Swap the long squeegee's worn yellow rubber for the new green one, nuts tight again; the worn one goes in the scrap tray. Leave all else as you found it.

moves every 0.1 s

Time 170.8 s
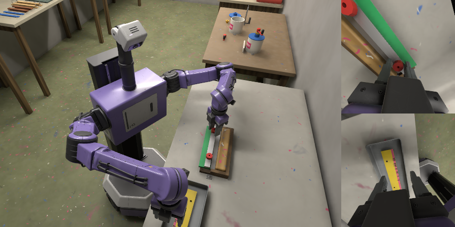C545 R500685318500600500405500532064e430649360 L553706427500600500444500583036e573674505

L500500500500425500500e502511495
L500500500500425501500
L500500500500425500500
L500500500500437500500
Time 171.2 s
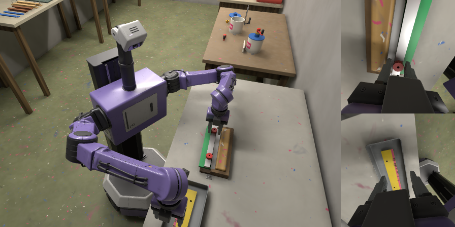C545 R500685318500600500405500532064e430649360 L553706427500600500401500515036e574677503

L499500501500459500500
L499500501500480500500
hold
L500500500
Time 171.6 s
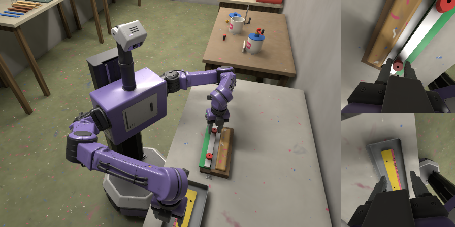C545 R500685318500600500405500532064e430649360 L553706427500600500401500488036e574678503

hold
L500500500500500500464
hold
hold
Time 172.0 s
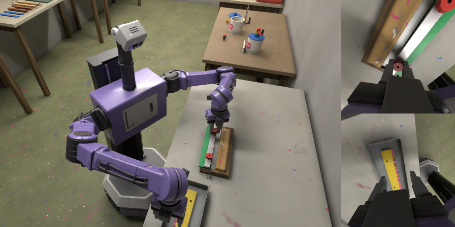C545 R500685318500600500405500532064e430649360 L553706427500600500401500488026e574678503

hold
L500500500500504500500
L500500500500524500500
L500500500500546500500
L501500500500564500500
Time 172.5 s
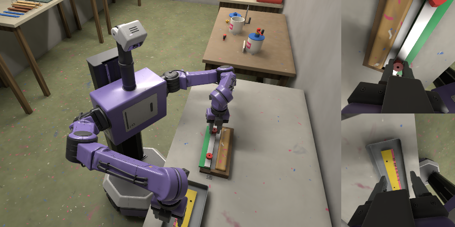C545 R500685318500600500405500532064e430649360 L553706427500600500400500508026e574678503

L501500500500572500500
L501500500500575500500
L501500499500576500500e499493503
L501500499500576500500
